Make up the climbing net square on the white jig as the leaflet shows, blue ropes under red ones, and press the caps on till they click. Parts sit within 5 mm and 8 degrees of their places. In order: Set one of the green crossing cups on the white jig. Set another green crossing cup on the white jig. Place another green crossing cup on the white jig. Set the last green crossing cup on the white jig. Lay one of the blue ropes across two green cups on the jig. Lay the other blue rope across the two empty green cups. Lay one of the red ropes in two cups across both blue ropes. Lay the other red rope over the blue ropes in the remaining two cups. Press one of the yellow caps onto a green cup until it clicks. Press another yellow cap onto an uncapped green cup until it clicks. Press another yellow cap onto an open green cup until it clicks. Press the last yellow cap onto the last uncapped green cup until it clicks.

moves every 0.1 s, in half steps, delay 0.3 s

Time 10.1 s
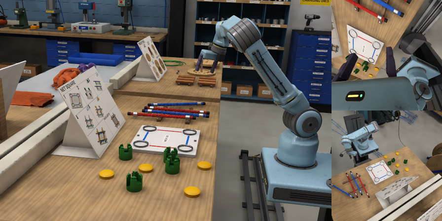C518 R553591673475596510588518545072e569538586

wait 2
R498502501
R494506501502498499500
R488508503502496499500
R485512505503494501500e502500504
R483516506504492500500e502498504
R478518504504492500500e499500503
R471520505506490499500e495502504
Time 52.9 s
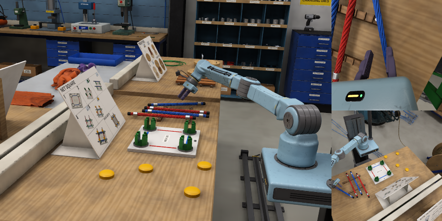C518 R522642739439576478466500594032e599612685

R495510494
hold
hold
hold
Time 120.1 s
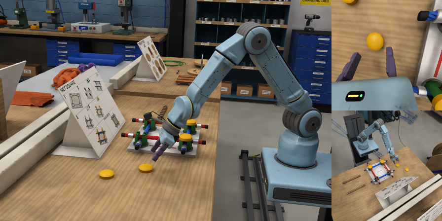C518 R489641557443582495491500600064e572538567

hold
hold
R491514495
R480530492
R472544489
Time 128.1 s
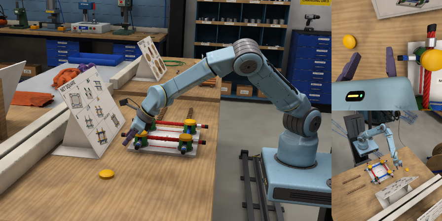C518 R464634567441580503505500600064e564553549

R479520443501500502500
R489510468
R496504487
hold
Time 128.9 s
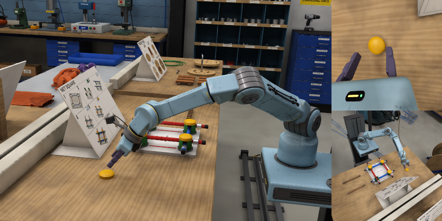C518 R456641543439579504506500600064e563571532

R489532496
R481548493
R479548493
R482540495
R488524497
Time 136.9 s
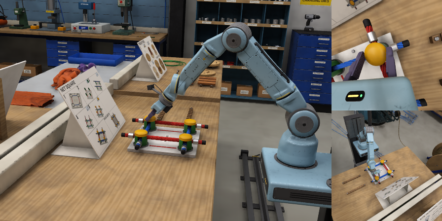C518 R485638646442579519532500595051e566542605

R500484504
R503468505
R516448497
R530432488
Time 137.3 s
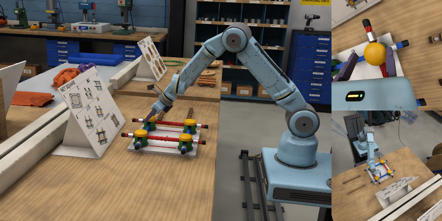C518 R485638647442579519532500595070e566542605

R546426476501500502500
R559432465
R568438461501500502500
R570444455501500502500
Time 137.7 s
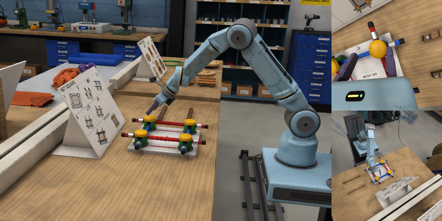C518 R489627646442579519532500595070e571537598

R572450456501502502500
R574454455
R570468457501500502500
R565480460
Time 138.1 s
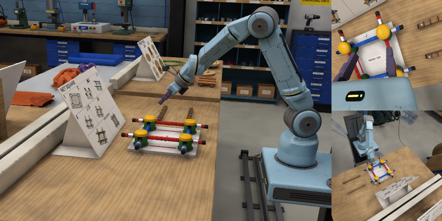C518 R502613638440578520532500595070e588525591

R547490473
R527500483
R512504492
hold
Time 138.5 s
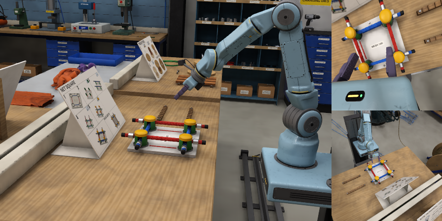C518 R518605628439576521532500595070e607518587

hold
hold
hold
hold
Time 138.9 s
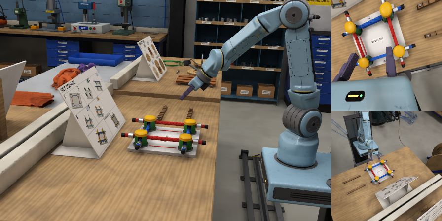C518 R522605626439577521532500595070e611517587

hold
hold
hold
hold
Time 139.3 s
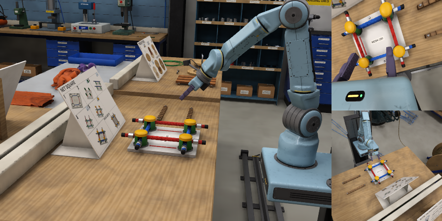C518 R522605626439577521532500595070e611517586

hold
hold
hold
hold
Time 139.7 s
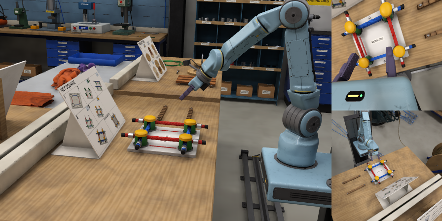C518 R522605626439577521532500595070e611517586

done
